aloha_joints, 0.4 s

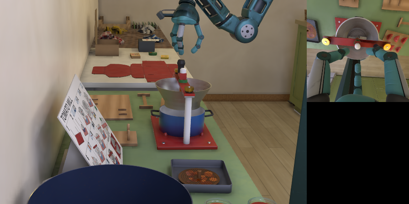R joints -41 18 120 36 -110 141, 324 293 1079, 0 0 -100, 20 -98 0, 50, tips 0 -33 152, 29 17 152, -29 17 152. Torso joints 820. Base. Camera -389 1666 1356, 50 -82 -30, -85 -53 2
[-0.717, 0.311, 2.089, 0.635, -1.925, 2.461, 0.34, 0.000, -0.033, 0.152, 0.029, 0.017, 0.152, -0.029, 0.017, 0.152, 0.820, 0.000, 0.000, 0.000]

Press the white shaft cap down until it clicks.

done
